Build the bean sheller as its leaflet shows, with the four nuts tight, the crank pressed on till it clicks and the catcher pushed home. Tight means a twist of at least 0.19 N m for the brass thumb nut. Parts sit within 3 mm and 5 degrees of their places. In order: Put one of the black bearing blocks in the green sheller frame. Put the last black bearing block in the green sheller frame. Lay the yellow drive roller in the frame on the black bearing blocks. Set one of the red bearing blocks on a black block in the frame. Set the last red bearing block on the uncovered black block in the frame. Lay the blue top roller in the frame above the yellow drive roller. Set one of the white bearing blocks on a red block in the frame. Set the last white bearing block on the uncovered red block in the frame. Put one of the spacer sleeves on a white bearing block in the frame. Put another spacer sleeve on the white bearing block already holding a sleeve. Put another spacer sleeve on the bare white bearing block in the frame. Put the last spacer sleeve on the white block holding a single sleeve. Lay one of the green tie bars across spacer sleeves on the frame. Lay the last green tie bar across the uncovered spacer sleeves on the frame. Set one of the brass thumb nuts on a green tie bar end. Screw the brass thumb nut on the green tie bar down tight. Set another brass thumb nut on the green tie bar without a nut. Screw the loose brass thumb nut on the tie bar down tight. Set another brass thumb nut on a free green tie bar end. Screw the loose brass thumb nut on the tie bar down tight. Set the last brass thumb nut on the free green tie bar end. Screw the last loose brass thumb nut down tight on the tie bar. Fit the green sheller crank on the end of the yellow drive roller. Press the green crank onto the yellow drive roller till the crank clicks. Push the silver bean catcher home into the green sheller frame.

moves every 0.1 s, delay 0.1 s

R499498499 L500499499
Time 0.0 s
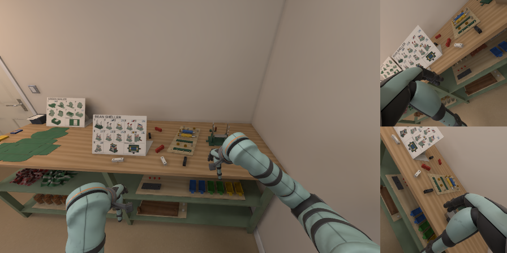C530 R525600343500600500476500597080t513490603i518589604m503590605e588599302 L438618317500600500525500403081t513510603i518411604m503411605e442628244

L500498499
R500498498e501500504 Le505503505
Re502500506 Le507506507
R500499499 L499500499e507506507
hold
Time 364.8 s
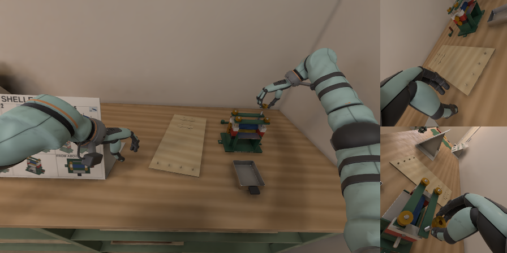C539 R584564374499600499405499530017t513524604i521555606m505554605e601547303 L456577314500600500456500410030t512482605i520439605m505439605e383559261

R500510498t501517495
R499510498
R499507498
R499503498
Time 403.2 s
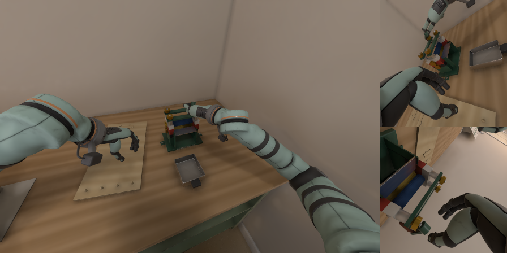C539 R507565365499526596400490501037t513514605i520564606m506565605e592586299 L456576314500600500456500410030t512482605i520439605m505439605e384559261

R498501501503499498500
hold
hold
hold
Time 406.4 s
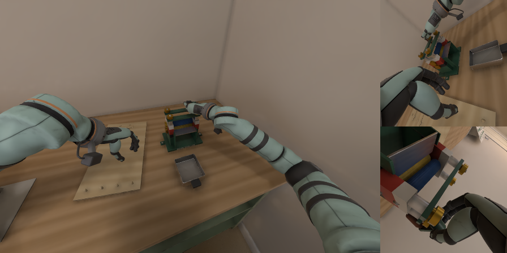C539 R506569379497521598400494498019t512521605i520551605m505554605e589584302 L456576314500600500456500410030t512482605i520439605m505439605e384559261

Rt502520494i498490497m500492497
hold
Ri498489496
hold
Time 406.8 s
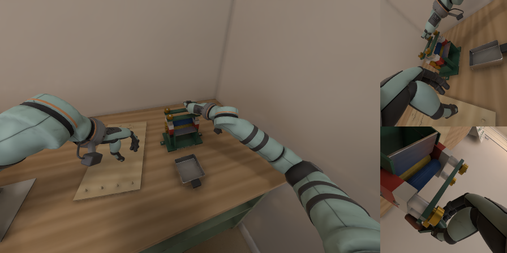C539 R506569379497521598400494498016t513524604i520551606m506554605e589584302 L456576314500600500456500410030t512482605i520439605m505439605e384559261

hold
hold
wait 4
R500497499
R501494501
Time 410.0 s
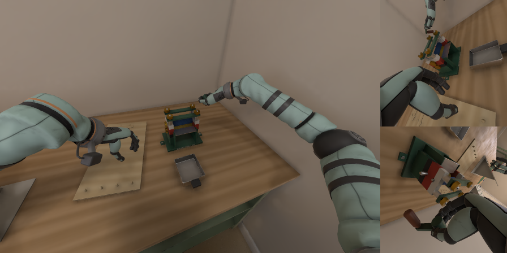C539 R520565388460532586423539449015t512524604i520550606m505553604e597556305 L456576314500600500456500410030t512482605i520439605m505439605e384559261

R507502499500489490500
R505504499500489490500
R503507497500489490500
R502509496500489490500
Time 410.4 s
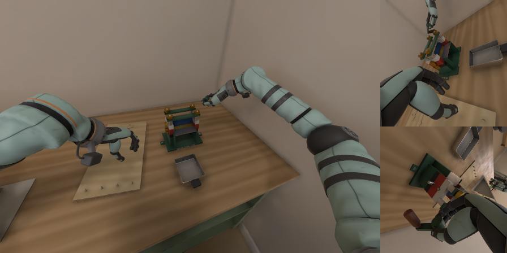C539 R522567388450538578440549437015t512524604i520550606m505553604e593554308 L456576314500600500456500410030t512482605i520439605m505439605e384559261

R502510496500489489500
R501511496500489489500
R500512495500490490500
R501512495500490490500
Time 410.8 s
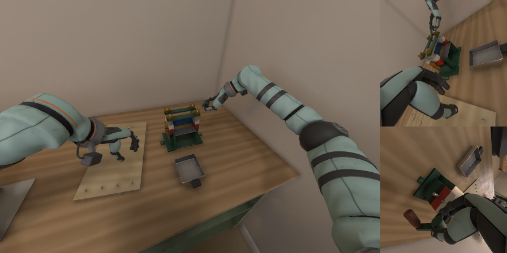C539 R523573386444547569460557428015t512524604i520550606m505553604e588553310 L456576313500600500456500410030t512482605i520439605m505439605e384559261

R501511496500489490500
R500511495500489490500
R500511495500489489500
R500511495500489489500
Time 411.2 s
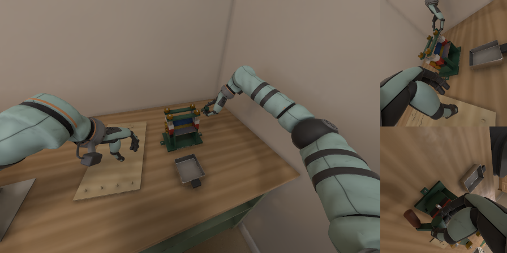C539 R523579384441555559481561423015t512524604i520550606m505553604e584552312 L456576313500600500456500410030t512482605i520439605m505439605e384559261

R501511496500489490500
R501512496500489490500
R500512495500489490500e483496505
R499512495500490490500
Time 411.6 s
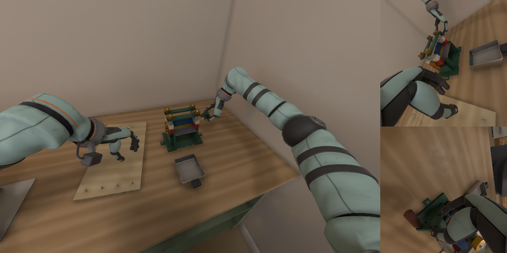C539 R523585383441565548504562422015t512524604i520550606m505553604e578552314 L456576313500600500456500410030t512482605i520439605m505439605e384559261

R498516495500492492500
R497520495500494494500
R497517496500496496500
R498511497
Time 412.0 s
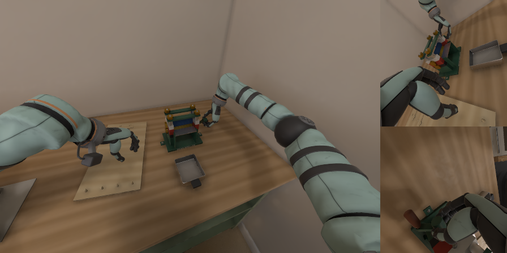C539 R522594381443571542520561423015t512524604i520550606m505553604e573553316 L456577314500600500456500410030t512482605i520439605m505439605e384559261

R499504498
hold
hold
hold
hold
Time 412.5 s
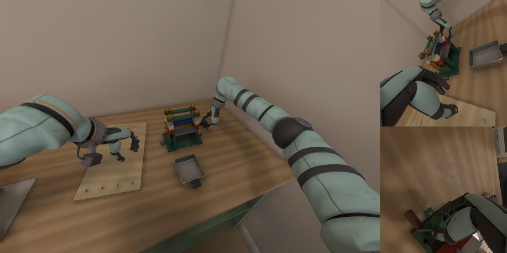C539 R522596381444572541521561423015t512524604i520550606m505553604e572555316 L456577314500600500456500410030t512482605i520439605m505439605e384559261

R496498496500501501500
R492498494500501502500
R492498494
R493498495
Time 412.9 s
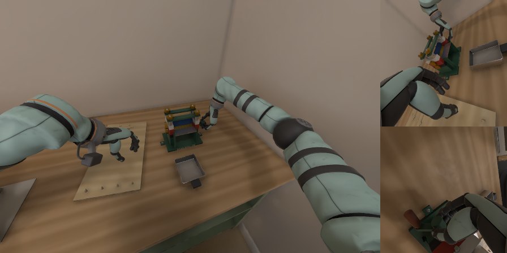C539 R520596380443571542519561423015t512524604i520550606m505553604e573555315 L456577314500600500456500410030t512482605i520439605m505439605e384559261

R494499496t500517495m499493498
R495499496
R496498496
R497498497
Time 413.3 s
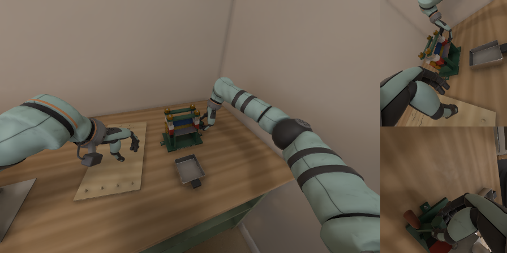C539 R517596379443571542519561423015t511524604i520550606m505553605e573555316 L456577314500600500456500410030t512482605i520439605m505439605e384559261

R498498498
R499498498
hold
hold
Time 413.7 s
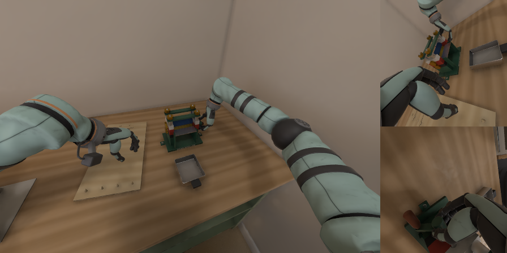C539 R516596378443571542519561423015t511524604i520550606m505553605e572555316 L456577314500600500456500410030t512482605i520439605m505439605e384559261

R499499498499500503500
R498499498498500505500t503517495m500492497
R499499498499500504500
hold
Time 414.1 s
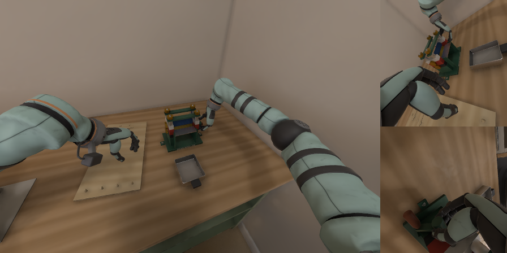C539 R515597378440569540517560422015t511524604i520550606m505553605e572556316 L456577314500600500456500410030t512482605i520439605m505439605e384559261

hold
hold
Rt501509498i499496498m500496498
Rt499500500i500499500m500499500
Rt500499500i500501500m500501500
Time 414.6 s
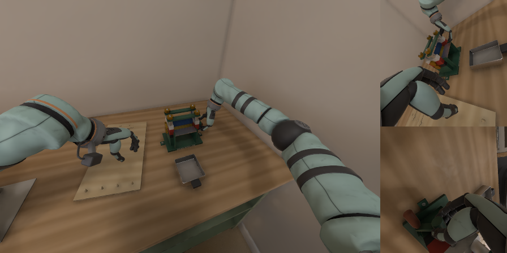C539 R515597378439568540516560422015t512523604i520550605m505553605e573557315 L456577314500600500456500410030t512482605i520439605m505439605e384559261

Rt500499500i500502500m500502500
Rt500499500i500502500m500503500
Rt500498500i500503500m500503500
Rt500492500i500511500m500508500
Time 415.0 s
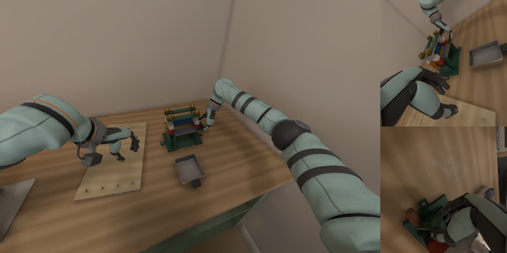C539 R515597378439568540516560422020t512521605i520552606m505555605e573556315 L456577314500600500456500410030t512482605i520439605m505439605e384559261

Rt501492500i500511500m500508500
Rt501495500
hold
hold
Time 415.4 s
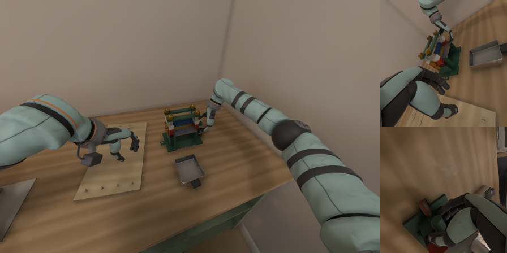C539 R515597378439568540516560422036t512514605i520563606m505563605e573556315 L456577314500600500456500410030t512482605i520439605m505439605e384559261

hold
R503495496
R508490493
R515484492
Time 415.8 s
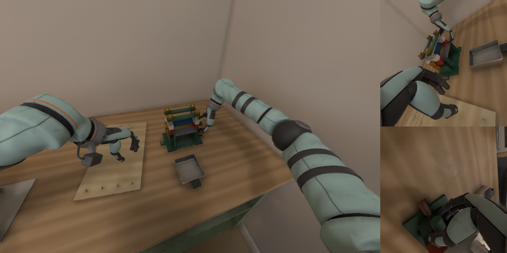C539 R516596378439568540516560422037t512514605i520564606m505564605e574556315 L456577314500600500456500410030t512482605i520439605m505439605e384559261

R522480493
R524480496
R523482499
R517487501
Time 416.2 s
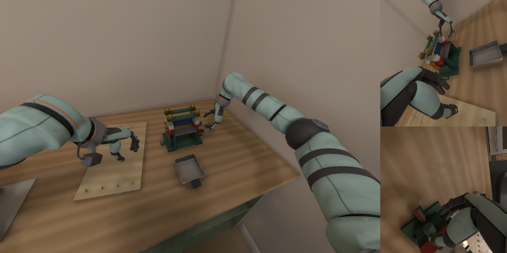C539 R524589376439568541516561422037t512514605i520564606m505564605e581553313 L456577314500600500456500410030t512482605i520439605m505439605e384559261

R508494500
hold
hold
hold
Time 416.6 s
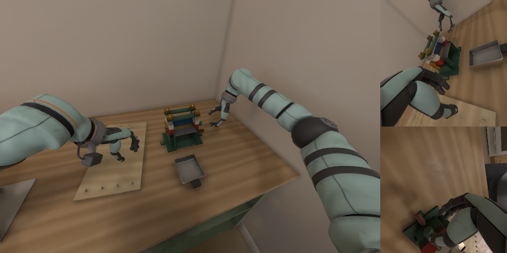C539 R529586376439568540516560422037t512514605i520564606m505564605e583551312 L456577314500600500456500410030t512482605i520439605m505439605e384559261

hold
hold
R499498498
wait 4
R500499499498504500500
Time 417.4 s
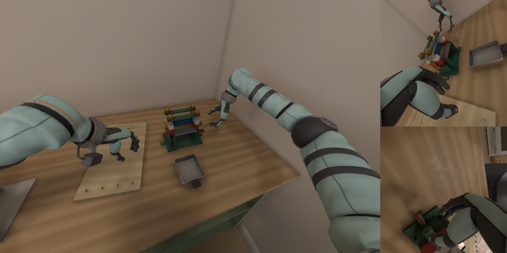C539 R529586376439568540516560422037t512514605i520564606m505564605e583551313 L456577314500600500456500410030t512482605i520439605m505439605e384559261

R501499501496509501500
R501499502494515501500
R502500502491522501500
R502501503487528502500e494507501
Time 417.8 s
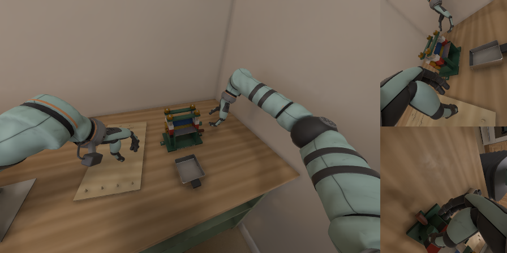C539 R529586377446571545501554416037t512514605i520564606m505564605e583551313 L456577314500600500456500410030t512482605i520439605m505439605e384559261

R503501503484534503500
R503502502480538504500e494510502
R503503501476542504500
R502504500472545505500e493511502
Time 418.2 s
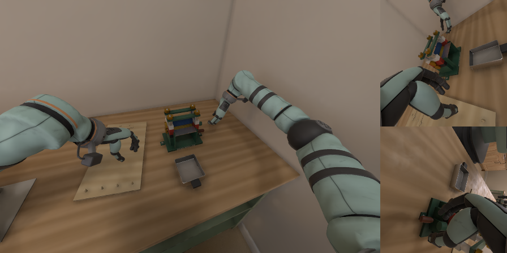C539 R531588379468582547453529417037t512514605i520564606m505564605e582554313 L456577314500600500456500410030t512482605i520439605m505439605e384559261

R501503500469547506500e493513501
R500503499465548506500e492512501
R499502498461548507500e493511501
R498502499458548508500e493512499
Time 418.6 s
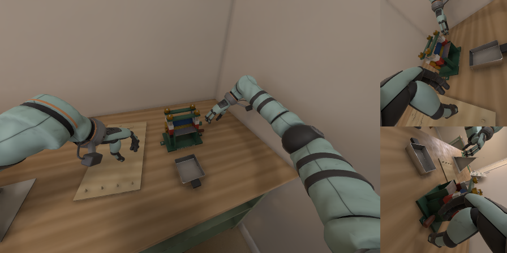C539 R532590379485597517407492465037t512514605i520564606m505564605e580558313 L456576314500600500456500410030t512482605i520439605m505439605e384559261

R497501500457547509500
R497500501455545510500e494512500
R497499503455542510500
R498500505455538511500e493511500
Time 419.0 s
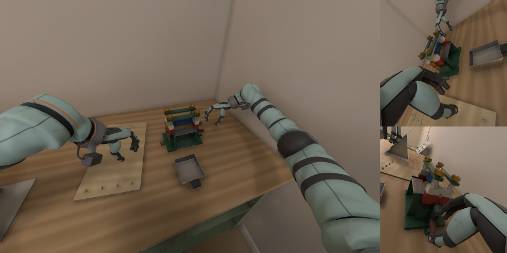C539 R530591378466588468412482543037t512514605i520564606m505564605e579564313 L456577314500600500456500410030t512482605i520439605m505439605e384559261

R499500507457535511500e493512500
R500501508459531511500e494510500
R501500508462527511500e495508500
R502501508467523510500e495507500
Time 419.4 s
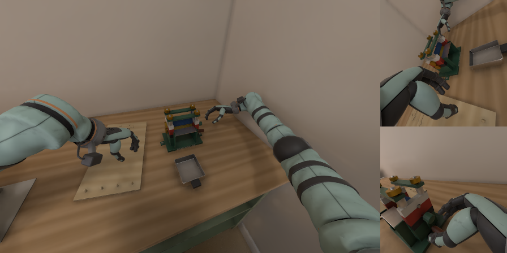C539 R529591381431550448446513583037t512514605i520564606m505564605e578568312 L456577314500600500456500410030t512482605i520439605m505439605e384559261

R503501507472519508500e495505500
R503501505477515507500e495504500
R502501503483511506500e496503500
R501500501490507503500
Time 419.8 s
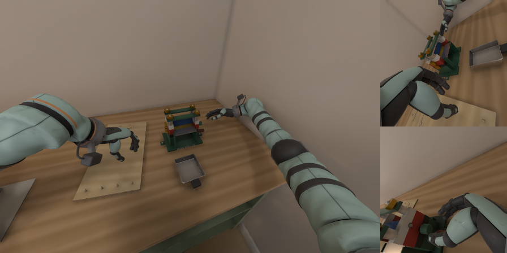C539 R530591385413520454465542584037t512514605i520564606m505564605e577571312 L456576314500600500456500410030t512482605i520439605m505439605e384559261

R500499499495503501500
hold
hold
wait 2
R500497497
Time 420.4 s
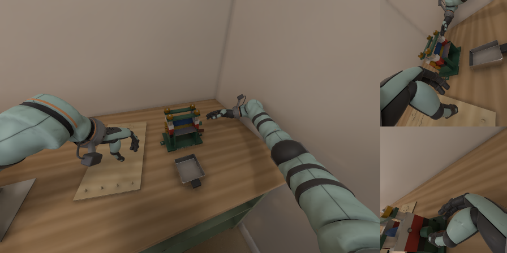C539 R530591386411515457468547582037t512514605i520564606m505564605e577572311 L456576314500600500456500410030t512482605i520439605m505439605e384559261

hold
hold
R498499496
R489503492
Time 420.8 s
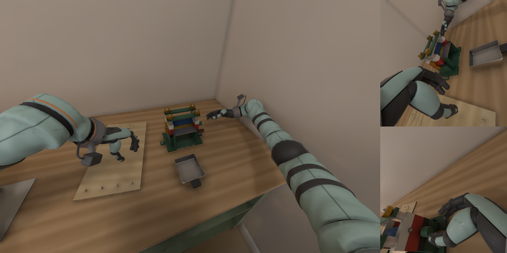C539 R530591386411515457468547582037t512514605i520564606m505564605e577572311 L456576314500600500456500410030t512482605i520439605m505439605e384559261

R481508488501501500500
R477509487
R477507487
R480505489
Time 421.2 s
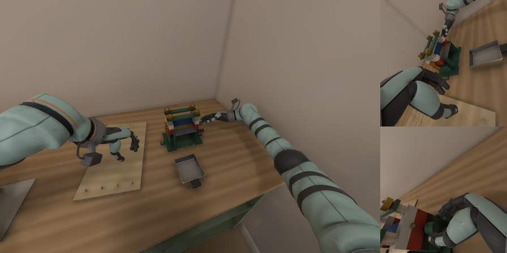C539 R522595382411516458469547583037t512514605i520564606m505564605e581578308 L456576314500600500456500410030t512482605i520439605m505439605e383559261

R485502491
R492500494
hold
hold
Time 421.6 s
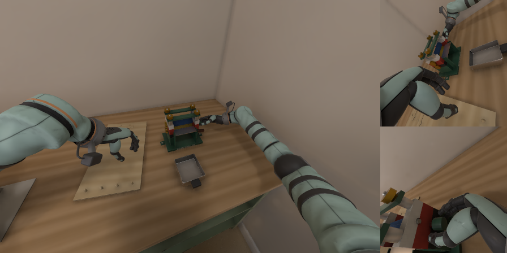C539 R516596379411516458469547583037t512514605i520564606m505564605e581582306 L456576314500600500456500410030t512482605i520439605m505439605e384559261

hold
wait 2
R500498500
hold
hold
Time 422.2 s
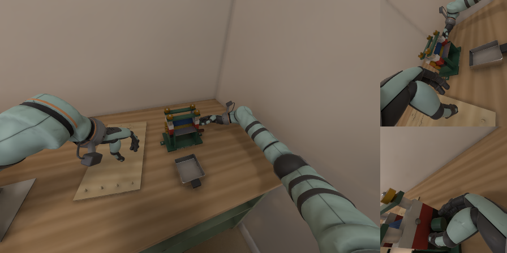C539 R516596380411515458469547583037t512514605i520564606m505564605e581582306 L456576314500600500456500410030t512482605i520439605m505439605e384559261

hold
Rt500506500i500494500m500495500
hold
Rt500506500i500493500m500495500
Rt500505500i500493500m500495500
Rt500505500i500493500m500495500
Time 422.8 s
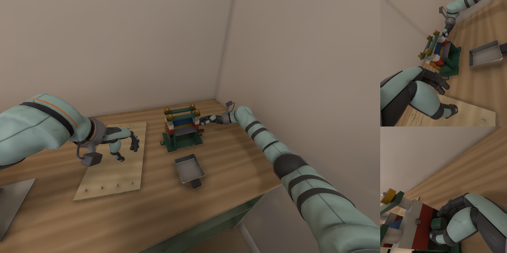C539 R516596380411515458469547583027t513519605i520558606m505560605e581582306 L456576314500600500456500410030t512482605i520439605m505439605e384559261

Rt500505500i500493500m500495500
Rt500505500i500493500m500495500
Rt500501500i499497499m500499500
Rt501508498i499495498m500497499
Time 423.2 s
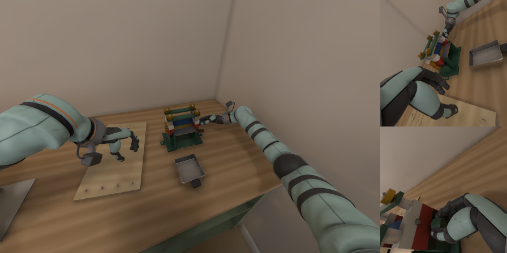C539 R516596380411515458469547583018t513523605i521552606m505555606e581582306 L456576314500600500456500410030t512482605i520439605m505439605e384559261

Rt501514495i498492496m500495497
Rt502519493i498490496m500492496
Rt501517494
R499499498i498489497m500492497
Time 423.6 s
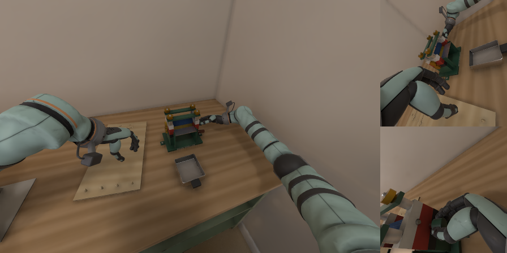C539 R516596380411515458469547583014t513525604i521551605m505554605e581582306 L456576314500600500456500410030t512482605i520439605m505439605e384559261

R497499497
R497499497t501517495
hold
hold
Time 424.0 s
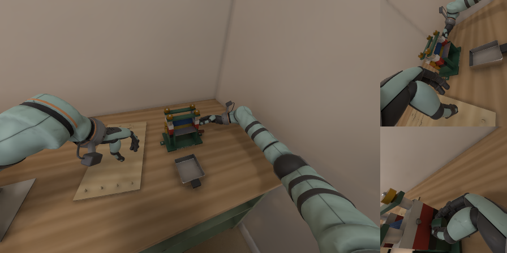C539 R516596379411515458469547583014t513525604i521550606m506553605e581582306 L456576314500600500456500410030t512482605i520439605m505439605e383559261

hold
R498498498501499497500
R498497498502499495500
R499497498503499494500
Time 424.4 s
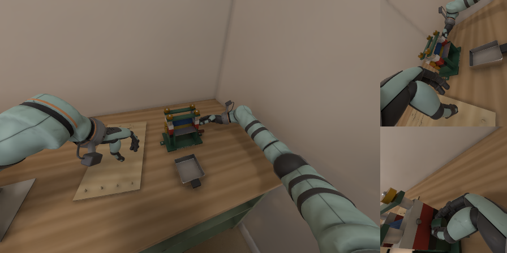C539 R516596380411518457469547583014t513525604i521550606m506553605e581581306 L456576314500600500456500410030t512482605i520439605m505439605e383559261

R500497498503499494500
R500497499502500495500
R500497499502500496500
R499498498
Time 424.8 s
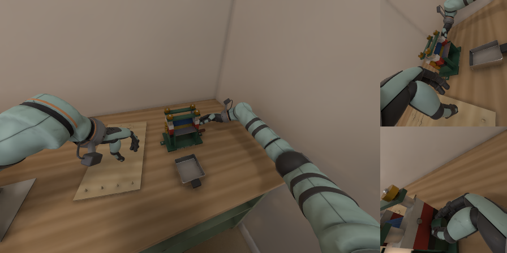C539 R516596380413526457473546584014t513525604i521550606m506553605e582579307 L456576314500600500456500410030t512482605i520439605m505439605e384559261

R497498497
Rt502515495i498492496m499494497
hold
Ri498492497
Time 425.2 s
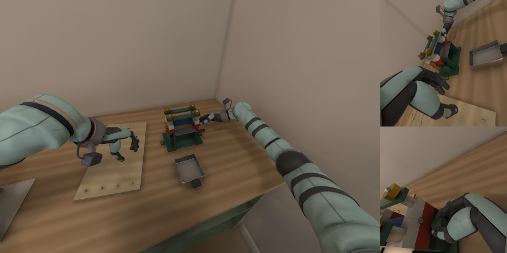C539 R515596379414528457473546585013t513525604i521550605m505553605e582579307 L456576314500600500456500410030t512482605i520439605m505439605e384559261

hold
Rt501518494i497490497m500492497
Rt503528487i496484493m500486494
Rt504534482i496480491m500483492
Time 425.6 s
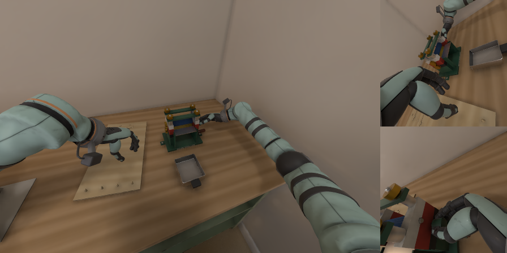C539 R515596379414528458473546585013t513526604i520551606m505553605e582579307 L456576314500600500456500410030t512482605i520439605m505439605e384559261

R498498498t504534482
R495499497t504536480i497478490m499482491
R494500496t505539476i499475488m497481490
R493499495i498476488
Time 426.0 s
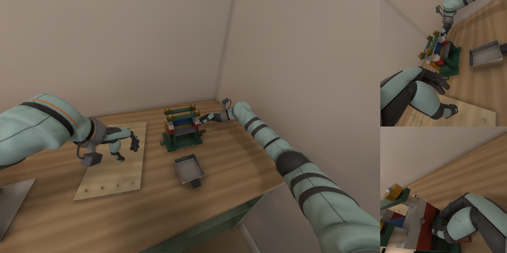C539 R514596379414528458473546585012t514526604i519550605m509552604e582579307 L456576314500600500456500410030t512482605i520439605m505439605e383559261

R491499494i496478489
R489499494m497480489
R487499493
R486500493
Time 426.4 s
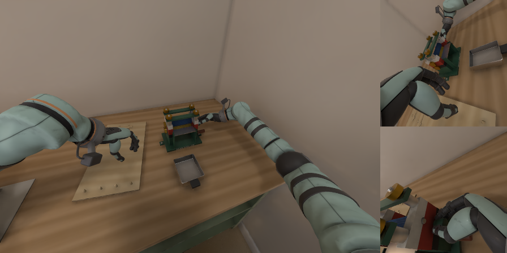C539 R513595379414528458473546585010t513528604i521548605m505553605e581579307 L455576314500600500456500410030t512482605i520439605m505439605e382559260

R487501493
hold
hold
R492503494
R495503495
